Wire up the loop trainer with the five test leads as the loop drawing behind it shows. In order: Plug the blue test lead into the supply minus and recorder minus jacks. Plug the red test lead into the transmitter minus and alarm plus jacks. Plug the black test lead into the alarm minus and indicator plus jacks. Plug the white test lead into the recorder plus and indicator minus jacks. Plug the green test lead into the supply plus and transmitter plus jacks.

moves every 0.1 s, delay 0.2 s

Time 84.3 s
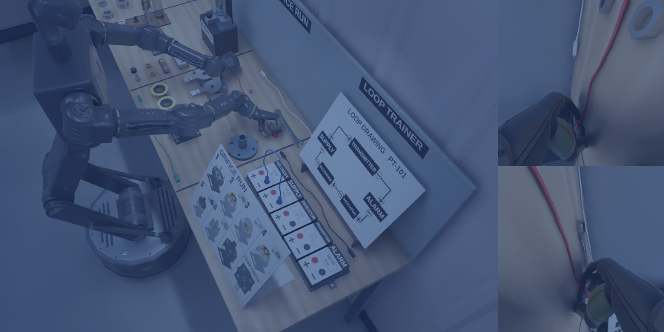C556 R525823508535572440589494545000t517537604i519560606m506544569r490540561l479540555e447754469 L474822611472571564411507454002t516465605i518440607m507457569r490460561l479461556e396767591

R498503498t500502499i500497499m500500501r500500501l500500501e498505499 Lm500500497r500499497l500500498
R498502498t500498501i500501500m500500502e498506498
R498501498t500496500i500503500e498505498
R499501498t500493501i499506500m500500501r500500501 Lm500499498r499499499l500499499
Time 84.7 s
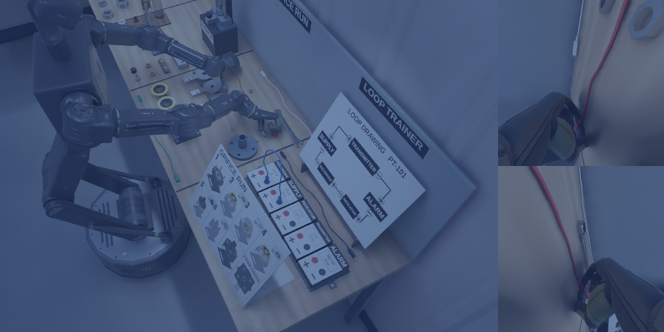C556 R525823508535572440589495545000t517536604i518560606m506543567r491540560l479540554e447755469 L474822611472571564411507454001t516465605i518440607m507457566r491460558l479460553e396767591

R499499498t500489501i499510501m500500502r500500502l500500502
R499497499499500499500t500488502i498511502m500500502
R500494499497500498500t501489502i499506501m500500504r500500502l500500503 Lm500499499r500499499l500499499
R499494500496500498500i500501501m500500504r500500502
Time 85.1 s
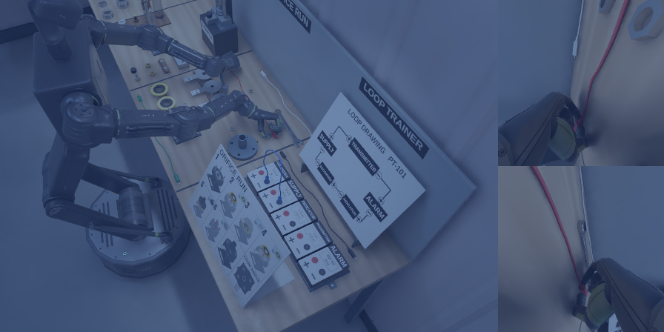C556 R525823507534572440589495545010t516530605i518566606m506543569r491540562l479540555e447756468 L474822611472571564411507454002t516465605i518440607m507456563r490459557l479459552e396767591

R499499500497500499500t501500500i500498500e494506507
R499505499t500503500r500500502l500500501e493509507
R499508498e494507507
R499507498t500502500l501499501e496504507
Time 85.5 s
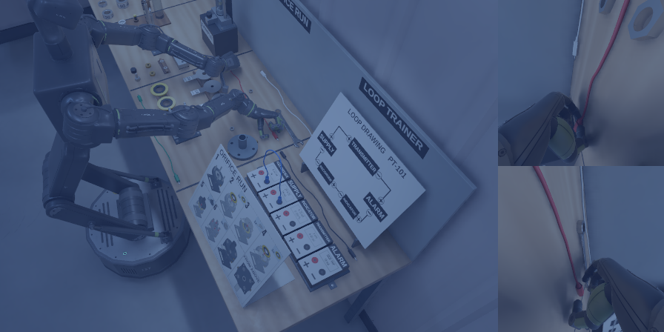C556 R525822508536568437589495545023t517520606i517571608m506543574r491540564l478540558e446757470 L474822611472571564411507454002t516465605i518440607m507455562r490458556l478458551e396767591

R500506498t502502501e497505506
R500506498t503504501i501495500e498503504
R499506498500500500500t503504501
R499507498
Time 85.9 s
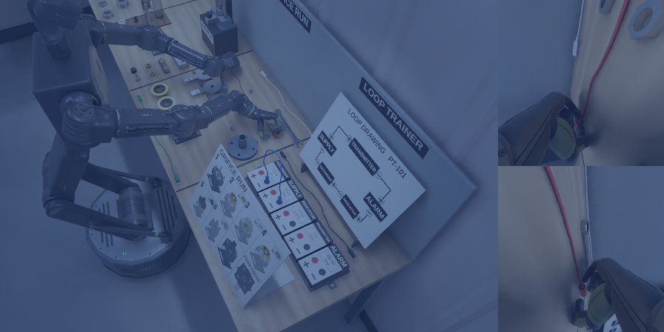C556 R525823508536568436589495545019t514523605i517570607m506543574r491540566l479539559e444758471 L474822611472571564411507454002t516465605i518440607m507455562r490458556l478458551e396767591

Rt503504501i500495501
hold
hold
Rt503498500i501495500
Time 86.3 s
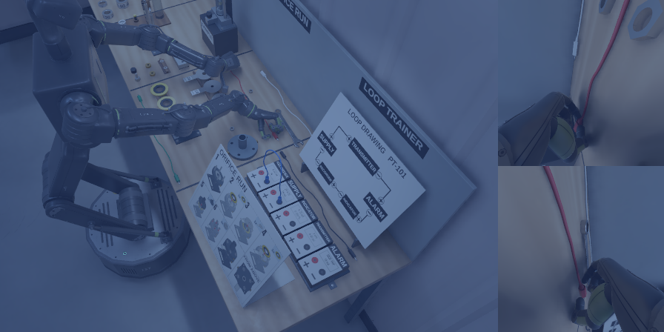C556 R525823508537568436589494545016t514525606i517568607m506543574r491540566l479539559e444758472 L474822611472571564411507454002t516465605i518440607m507455562r490458556l478458551e396767591

Ri501495500
hold
Ri500495500 Li503517491r500499500
Lt504484490
hold
Rt503504499i501495498m500500499 Lt503484491i503518490
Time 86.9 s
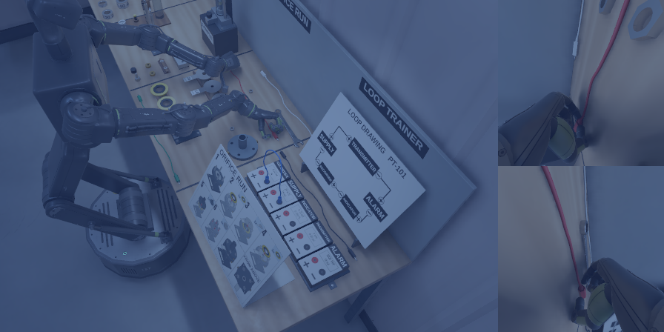C556 R526823508537568436589494545015t515525606i517566608m506543574r491540566l479539559e444758472 L474822611472571564411507454002t516465605i518440607m507455562r490458556l478458551e396767591

Rt503511497i502488495m500500497r499500498l500500498
Rt504518494i504483491r500500497
Rt504516494i503484492m500500497l501500497
Rt503513495i501488495m500500497r500500497
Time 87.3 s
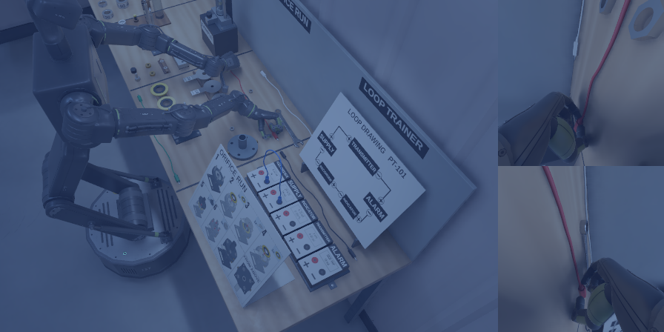C556 R525823508537568436589494545010t515528605i518563606m506543573r490540565l479539559e444758472 L474822611472571564411507454002t516464605i518440607m507455562r490457556l478458551e396767591

Rt502513495i499488496m500500497r500500497l501500497
Ri500487495m500500497
Ri503486494m500500497r500500497l500500498
Rt503512494i503486493m500500497l500500498
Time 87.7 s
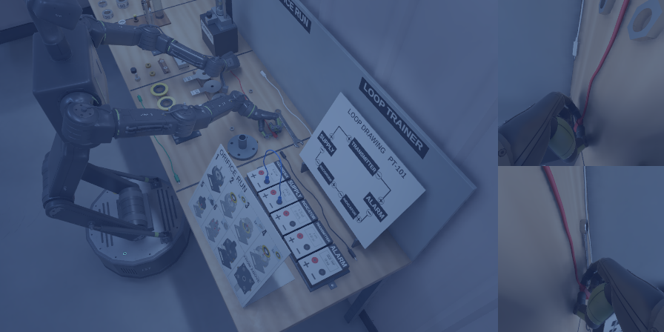C556 R525823508537568436589494545001t516535604i519558605m506543569r491540562l480539556e444758472 L474822611472571564411507454002t516464605i518440607m507455562r490457556l478458551e396767591

hold
Rm500501497r499501498l500501498
hold
hold
hold
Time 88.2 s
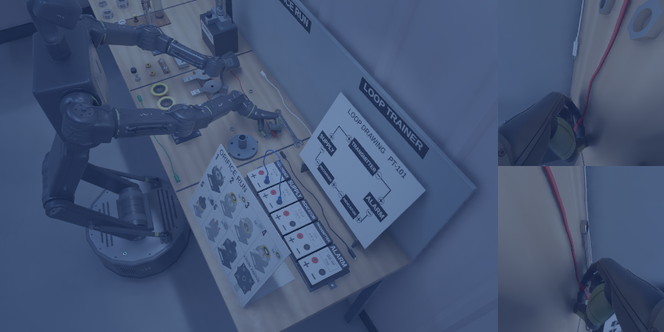C556 R525823508537568436589494545001t516535604i519558605m506544564r490540558l479540552e444758472 L474822611472571564411507454002t516464605i518440607m507455562r490457556l478458551e396767591

Rt502511495i503485492m500501499r500502499l500501499
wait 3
R498504498t501507498i502490495
R498501498t500502499i500497499
Rt500498500i500501500
R498501498t500496500i499503500
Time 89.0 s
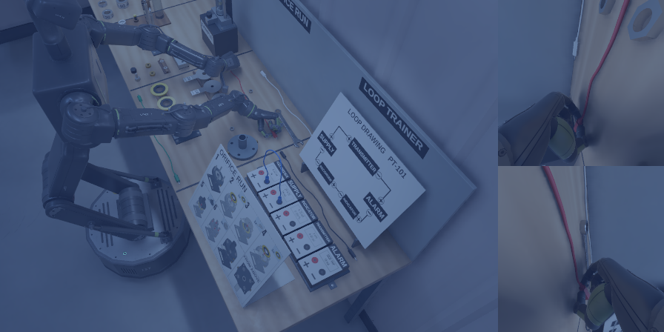C556 R525823508537568436589494545002t517535604i519558606m506545562r490542556l478541551e444758472 L474822611472571564411507454002t516464605i518440607m507455562r490457556l478458551e396767591

R499499498t500493500i499507500m500500501r500500501l500500501
R499498498t500490501i498511501m500499505r500500503l500500503
R499494499498501499500t501489502i499510501m500499506r500499503l500499503
R499493500495501498500t500495501i499505501m500500506r500498507l501498506
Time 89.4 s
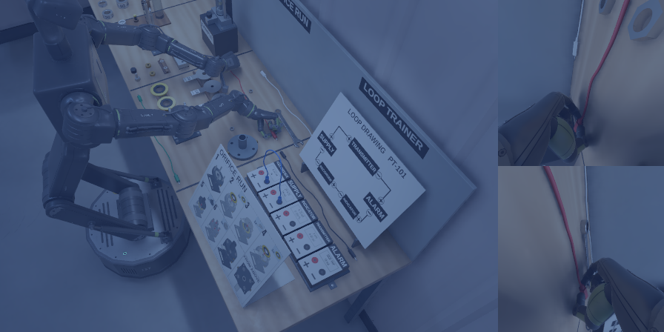C556 R525823508536568436589495545007t516531604i518562606m506545562r490542557l478541551e445758471 L474822611472571564411507454002t516465605i518440607m507455562r490457556l478458551e396767591

R499498501496500498500i500501501m500500506r500499505
R499505499m500499505r500500504l500500503
R499508499t500501501m500499504r500500502l500500502
R500507499t501504501i500495501r500500502l500500502
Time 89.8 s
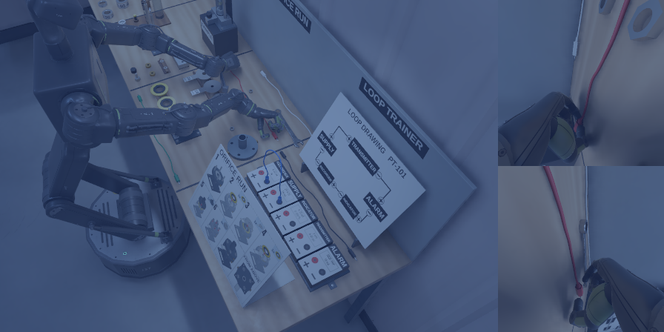C556 R525822507537564433589495545020t516523606i517571607m506545570r490540563l479539557e444758473 L474822611472571564411507454002t516465605i518440607m507455562r490457556l478458551e396767591

R500506498i500495500
R499506498t503504501m500500501
Ri501495500
R498507497t503503500
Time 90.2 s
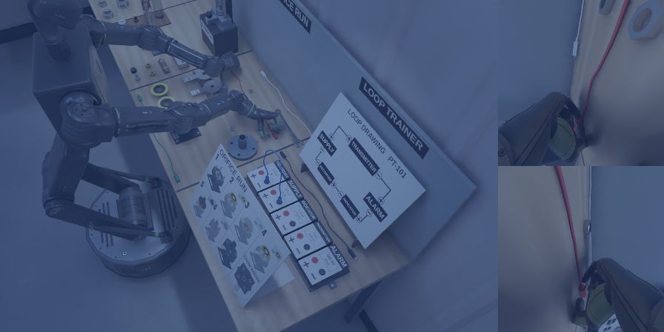C556 R525823508538564433589494545017t514524606i517568608m506543574r490540566l478539560e441759476 L474822611472571564411507454002t516464605i518440607m507455562r490457556l478458551e396767591

Rt503503500i501495500
Rt503498500i501495500
Ri501495500
Ri501495500
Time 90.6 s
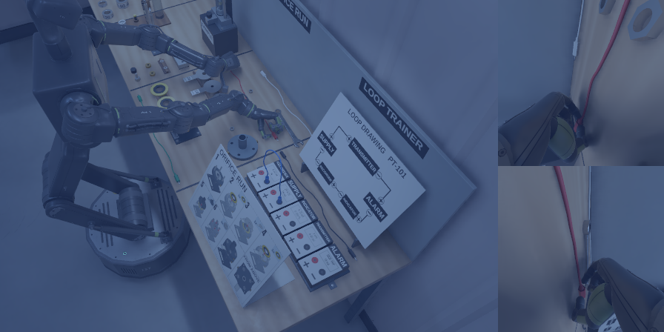C556 R525823508538564433589494545014t515527606i517567608m506543574r490540566l478539560e441759476 L474822611472571564411507454002t516464605i518440607m507455562r490457556l478458551e396767591

Rt502502500i500496499
Rt503510498i502490496m500500497r500500498l501500498
Rt503517495i503484492r500500497
Rt504517493i504483491m500500497l501500497
Rt503513495i502487494m500500497r500500497
Rm500500497r500500497l501500497
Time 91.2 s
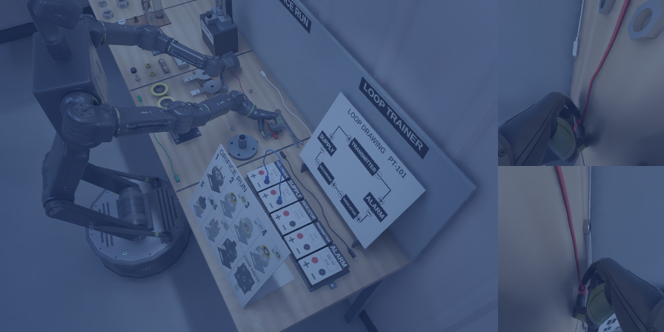C556 R525823508538564433589494545004t516533604i518561605m506543572r490540564l479539558e441759476 L474822611472571564411507454002t516464605i518440607m507455562r490457556l478458551e396767591

Rt503513494i500486494m500500497r500500497
Rt504514494i503485494m500500497r500500497l500500498
Rt504514493i503484493m500500497r500500497l500500498
hold
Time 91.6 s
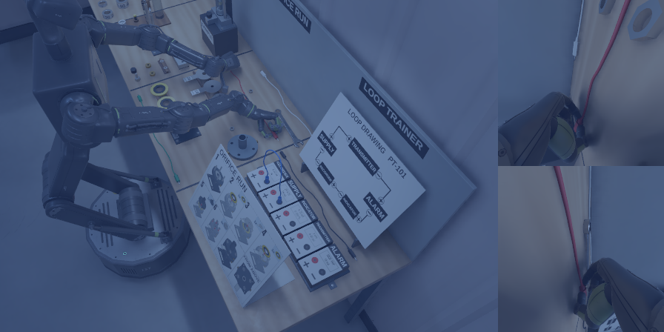C556 R525823508538564433589494545002t515535604i518560605m506543568r490540561l480539555e441759476 L474822611472571564411507454002t516464605i518440607m507455562r490457556l478458551e396767591

R498506497t504515492i503483492m500500497r500501498l500501498
R498503498 L498503498500500501500
R499499498500500500500 L499499498500500500500
R499496497t503515491i503484490m500501499r499501499l500501499 L499496499
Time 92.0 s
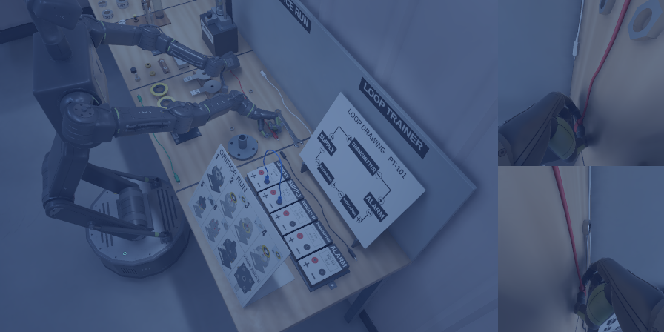C556 R525823508538564433589494545002t516535605i519559606m506543565r491540558l479540553e441759476 L474822611472571564411507454002t516464605i518440607m507455562r490457556l478458551e396767591

R499494497 L499493499
R498490498t502514491i502485490m500501499r499501499l500501499 L498489498t503485491i504516490
R496488499t501510494i502489493m500501499r500501499l500501499 L497486497t501489494i502512494r500499499
R494481498t500506497i501493496 L496480495t500493496i501508496
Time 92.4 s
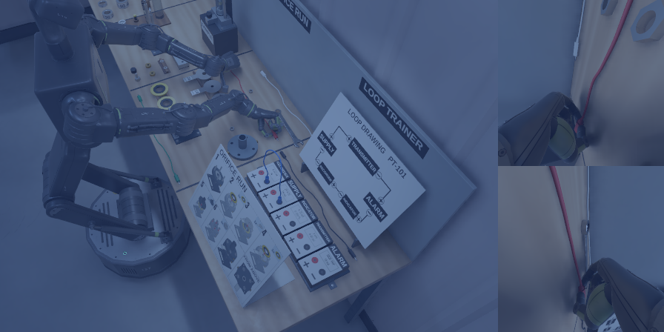C556 R526822508538564433589494545002t517534606i518558607m506544563r490541557l478541552e443758473 L474821611472571564411506454002t517465606i518441608m507455562r490457556l478458551e395767592

R492474497t501506497r500501499e511494480 L495474493500500499500i502508496
R490466496502499502500t501507496i502492495 L496469489497501499500
R487460494504499504500t501509495i502490494 L496466483493501498500r499500500e499488510
R485454491507499505500t501511494i502488493 L497466478489502497500e499488510
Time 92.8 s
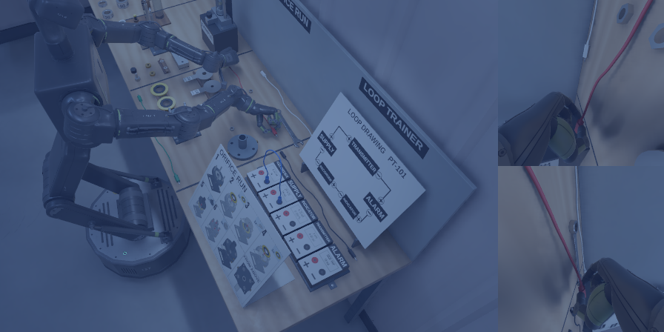C556 R524815508538564433589494545003t516534606i518558607m506545562r490542556l478542551e448755466 L473813609473572564411507454003t517466606i518442608m507455562r490456555l478458551e394765595

R482452489509498507500t502512493i503487491 L498468473485502496500t501491495i501509495
R481451487510497509500t502514492i503485490 L499471471483503495500t501492496i501508496
R482451486511497510500t503516491i504484489 L500471469482503495500
R484455486512497510500t502516491 L499472470482503495500
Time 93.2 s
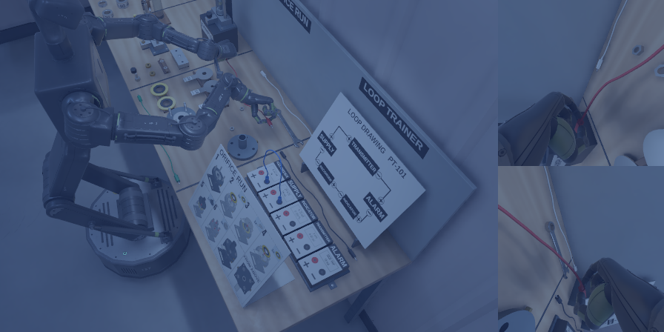C556 R517797505535572441588496547003t516534606i518558607m506545562r490543555l478542551e455748449 L472800600478582553410504456003t517466606i519442608m507455562r490456555l478458551e393760599

R487461486512497511500t502517490i503482488e503482471 L499472470482503495500
R492470487513497512500 L499472470482503495500
R496478487514497512500 L500472469482503495500
R498484487514497512500t503515492i503484489 L500474469482503495500
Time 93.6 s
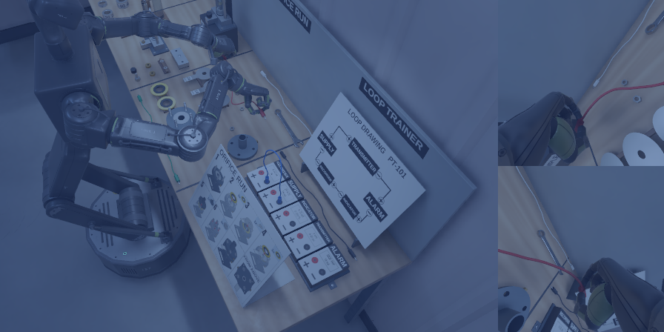C556 R510778499526586455586501551003t515535606i518558607m506545562r490543555l478542551e457741434 L473789586487595530408500460003t517466606i519442608m507455562r489456555l478458551e392759601

R500486487514496511500t502511495i501488492r500501500 L501475469482503495500
R501487487514496511500t502507497i501491494 L501477468482503495500e504501496
R501488486514497512500i502490494 L502478468482503495500e505501495
R500488487514497512500 L502479468482503495500
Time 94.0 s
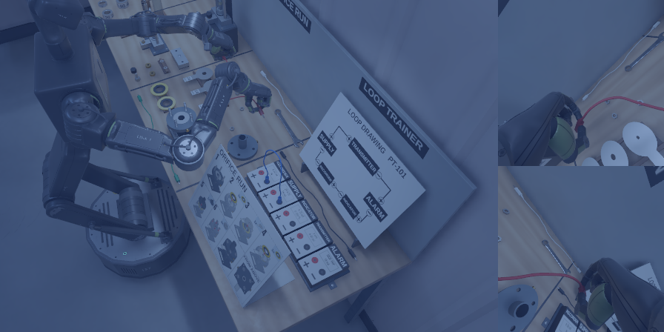C556 R509771495512596475583505556002t514535606i518558608m506545562r490543555l478542551e456739423 L474778572496600504406498465003t517466606i519442608m507455562r489456555l478458551e393759600

R500488487514496511500 L502480467482503495500
R501488487514496511500 L502480466481503494500
R501488487514497511500 L502480467482503494500
R500488487514497511500 L502481467482504495500
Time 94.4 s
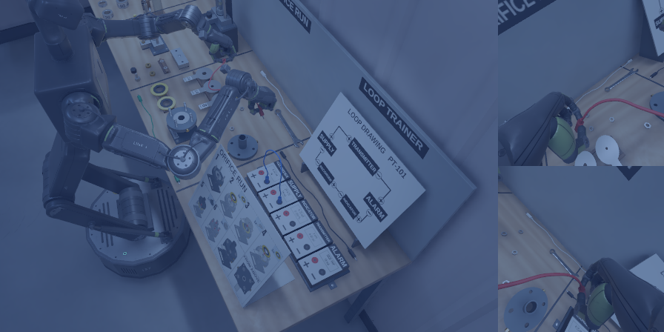C556 R509766490495600496579507562003t515534606i518558608m506545562r490543556l478542551e454739415 L475769556504597477405496470003t517466606i519442608m507455562r489456555l478458551e395761597

R500488488514497511500 L502481467482504495500
R501489488514496511500 L502481468482503494500
R501489488515496511500 L502481468482503494500
R500489488515496512500 L502483470483503495500
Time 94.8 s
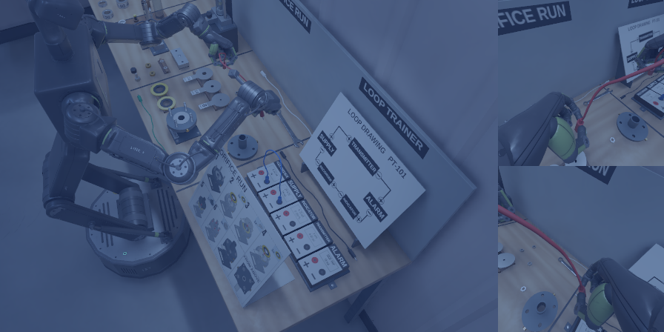C556 R509762485478596516574506567003t515534606i518558608m506545562r490543556l478542551e452740411 L477761541509587452403497476003t517466606i519442608m507455562r489456555l478458551e397765592

R500489488514496512500 L502485475486502496500
R499490489513496511500 L501490483490502497500
R499490489513497511500t500507497 L500494490494501498500
R499491491512497510500 L499497496497500499500
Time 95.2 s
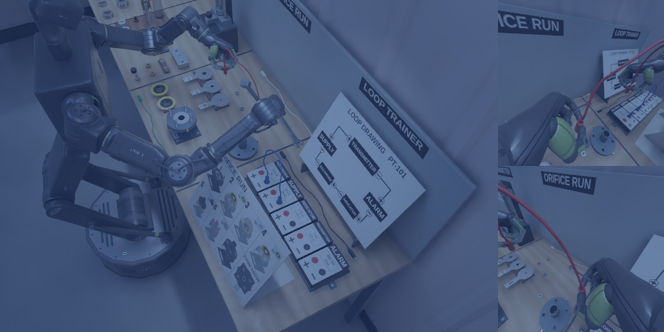C556 R510757481460585534569504572003t515534606i518558608m506545562r490543556l478542551e452741411 L479753527513572432402499481003t517466606i519442608m507455562r489456555l478458551e399769585

R499492492510497508500
R499494495507498506500
R499496497505499504500
hold
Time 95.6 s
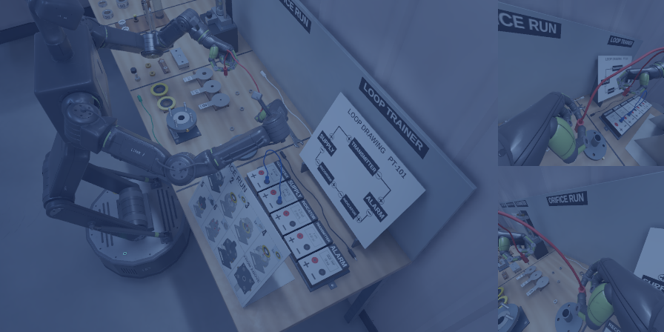C556 R510753476446571546565501576003t514534606i518558608m506545562r490543556l478542551e452742413 L479751524514568428402500481003t517466606i519442608m507455562r489456555l478458551e399771583

hold
hold
hold
hold
R497498502 L498499502
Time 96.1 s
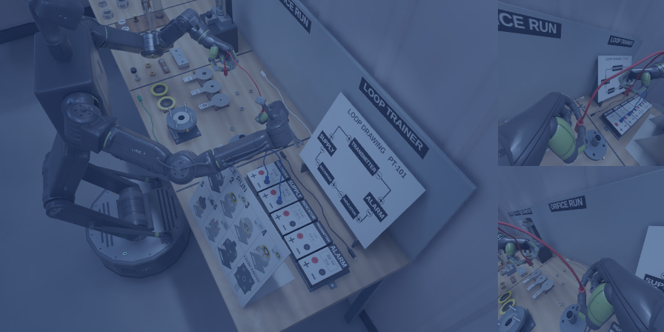C556 R510752476443567548565500576003t514534606i518558608m506545562r490543556l478542551e453741414 L479751524514568428402500481003t517466606i519442608m507455562r489456555l478458551e399771583

R497498503
R498499502
L498499501
hold
hold
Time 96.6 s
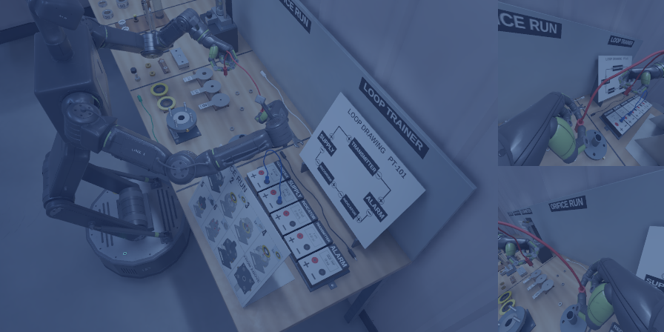C556 R510752476443567548565500576003t514534606i518558608m506545562r490543556l478542551e453742414 L479751524514568428402500481003t517466606i519442608m507455562r489456555l478458551e399771583

Le499490513
Le498479525
Le497473530
L498499500e497470528
L498499500500501500500e497469525
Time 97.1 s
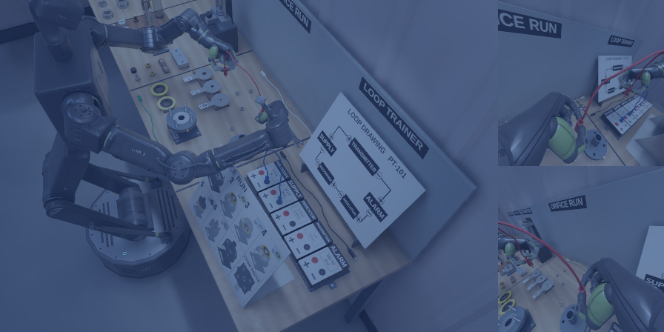C556 R510752476443567548565500576003t514534606i518558608m506545562r490543556l478542551e453742414 L479752524514568428402500481003t517466606i519442608m507455562r489456555l478458551e398767589

Li501508495e497470521
Le498469518
L499499500e499466516
Le498468514
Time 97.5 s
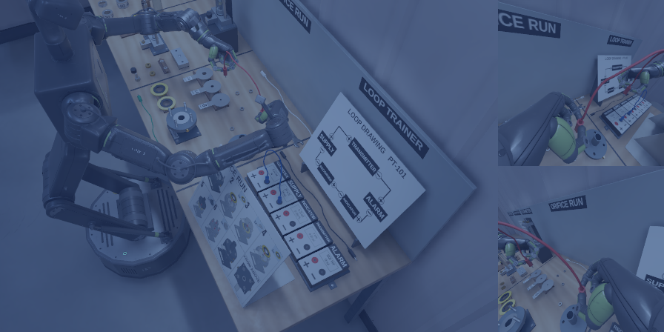C556 R510752476443567548565500576003t514534606i518558608m506545562r490543556l478542551e453742414 L479752524513568428402500482003t517466606i519442608m507455562r489456555l478458551e397754600

Le499467511
Le499468509
Le499479505
hold
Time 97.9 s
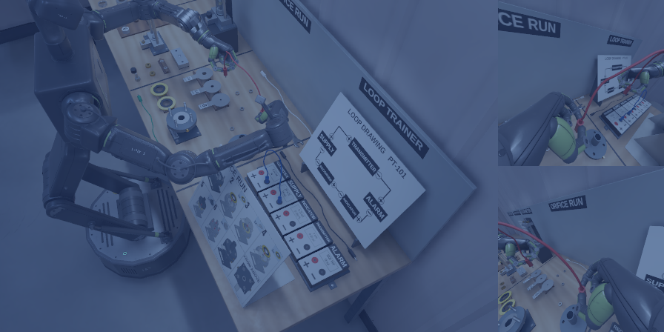C556 R510752476443567548565500576003t514534606i518558608m506545562r490543556l478542551e453742414 L479752524513568428402500482003t517466606i519442608m507455562r489456555l478458551e396739606

hold
hold
hold
hold
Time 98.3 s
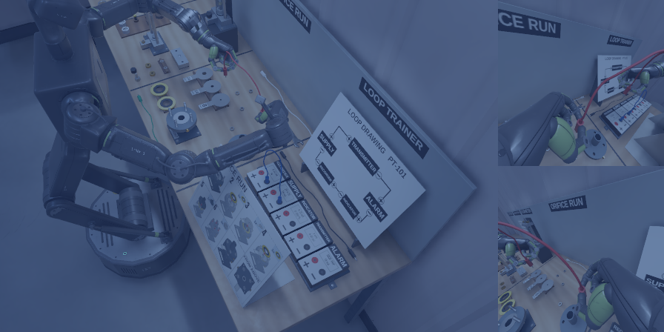C556 R510752476443567548565500576003t514534606i518558608m506545562r490543556l478542551e453741414 L479752524514568428402500482003t517466606i519442608m507455562r489456555l478458551e395734608

L498499500 B502497499
B504490498
B508482497
B511474496
B515467494
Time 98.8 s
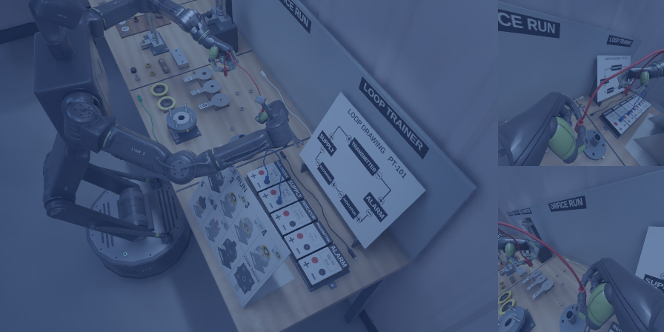C556 R510752475444567548565500576003t514534606i518558608m506545562r490543556l478542551e454741413 L480751523513567427402500482003t517466606i519442608m507455562r489456555l478458551e397734606

Rt502507498 B518461493
B520455492
B522450491
B524445491
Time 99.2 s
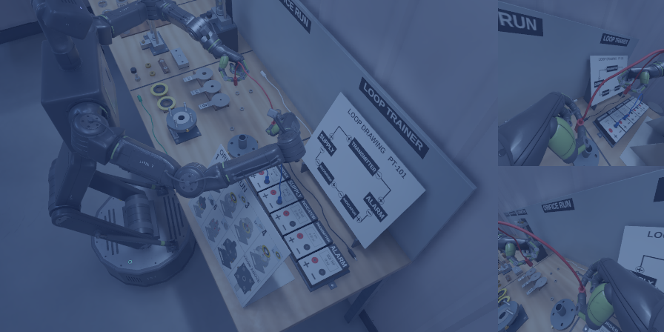C556 R520752461444567549566500575003t514534606i518558608m506545562r490543556l478542551e462741400 L491752509512568427401500484003t517466606i519442608m507455562r489456555l478458551e409734594

B525442490
B526440489
B527438489
B528437489
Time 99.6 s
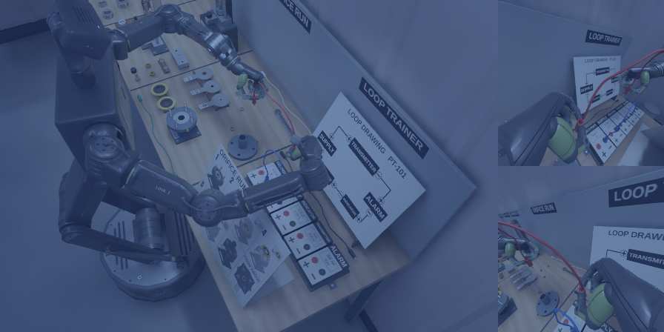C556 R536752437446567551568500573003t514534606i518558608m506545562r490543556l478542551e476741377 L508752486510568427401500486003t517466606i519442608m507455562r489456555l478458551e428734573

B528437489
B527439489
B525441490
B524445490
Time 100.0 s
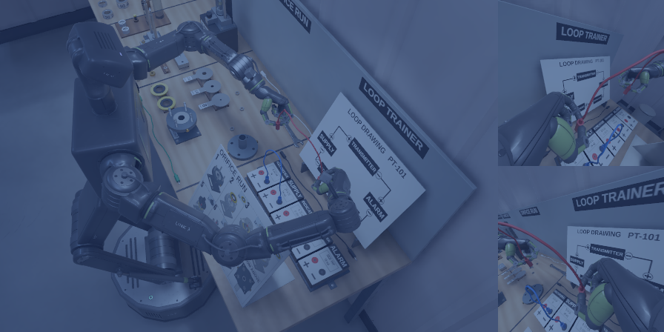C556 R553752408447567553571500571003t514534606i518558608m506545562r490543556l478542551e491741351 L527752458508568427401500490003t517466606i519442608m507455562r489456555l478458551e450734548

B522449491
B520454492
B518459493
B516465494
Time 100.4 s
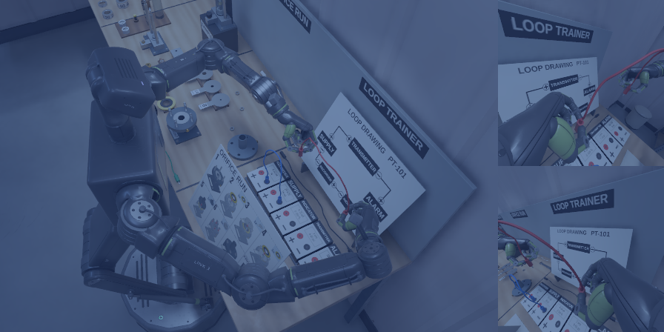C556 R568752381449567554573500569003t514534606i518558608m506545562r490543556l478542551e504742326 L543751432505568427400500493003t517466606i519442608m507455562r489456555l478458551e468734525

B512473495
B509480496
B506488498
hold
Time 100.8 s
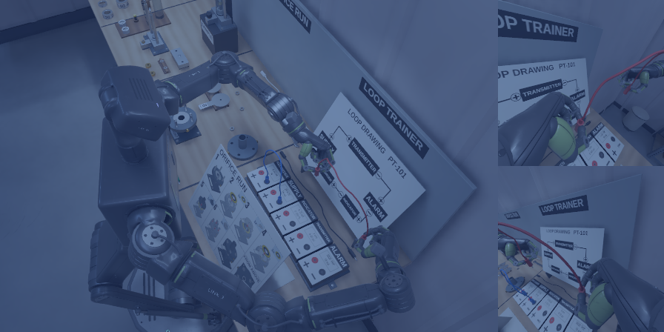C556 R577752364450567555574500567003t514534606i518558608m506545562r490543556l478542551e512742310 L553752416504568427400500494003t517466606i519442608m507455562r489456555l478458551e480734510

hold
hold
hold
hold
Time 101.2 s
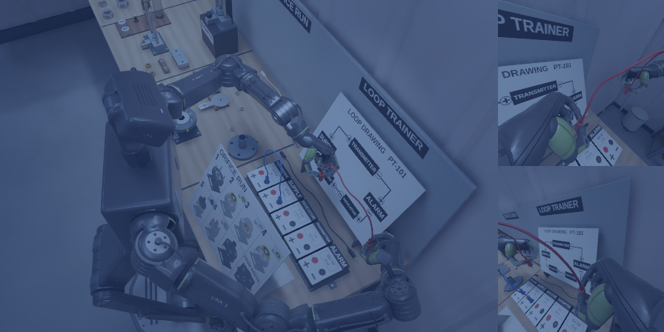C556 R578752361450567555574500567003t514534606i518558608m506545562r490543556l478542551e514742307 L555751413504568426400500495003t517466606i519442608m507455562r489456555l478458551e482734507

hold
hold
hold
hold
